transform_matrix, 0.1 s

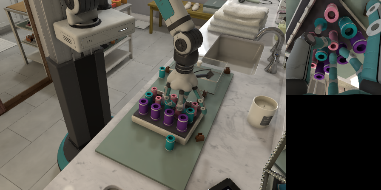R 598 39 120, 0 0 -100, 3 -100 0, 26, tips 0 -21 145, 90 -29 145, 13 17 146, -12 16 146, -89 -29 145. Base. Camera 970 -501 672, -57 54 -62, 69 73 0
matrix: 0.999 0.032 -0.005 0.598 0.032 -0.999 -0.001 0.039 -0.005 0.001 -1.000 0.120; gripper: 0.026; thumb: 0.000 -0.021 0.145; index: 0.090 -0.029 0.145; middle: 0.013 0.017 0.146; ring: -0.012 0.016 0.146; little: -0.089 -0.029 0.145
base: 0.000 0.000 0.000

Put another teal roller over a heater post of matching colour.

matrix: 0.995 0.102 0.000 0.606 0.102 -0.995 0.004 0.025 0.001 -0.004 -1.000 0.149; gripper: 0.034; thumb: 0.000 -0.027 0.146; index: 0.107 -0.035 0.134; middle: 0.016 0.022 0.147; ring: -0.016 0.021 0.147; little: -0.105 -0.034 0.135
